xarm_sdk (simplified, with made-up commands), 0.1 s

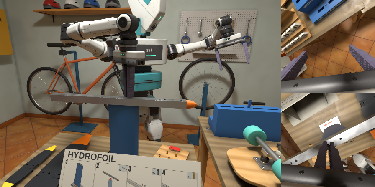R 507 -293 403, 0 0 -100, -95 -31 0, 8. L 458 392 480, 34 8 -94, -80 -50 -33, 128. Base. Camera 1102 -547 588, -86 44 -27, 46 89 1
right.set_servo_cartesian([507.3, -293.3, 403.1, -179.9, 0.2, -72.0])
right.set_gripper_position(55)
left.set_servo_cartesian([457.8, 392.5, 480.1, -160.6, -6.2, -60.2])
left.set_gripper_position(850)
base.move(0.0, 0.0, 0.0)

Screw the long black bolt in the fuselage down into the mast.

right.set_servo_cartesian([506.6, -293.1, 403.1, -180.4, 0.3, -102.0])
right.set_gripper_position(155)
left.set_servo_cartesian([457.6, 392.3, 480.3, -160.6, -6.3, -60.2])
base.move(0.1, 0.0, 0.0)
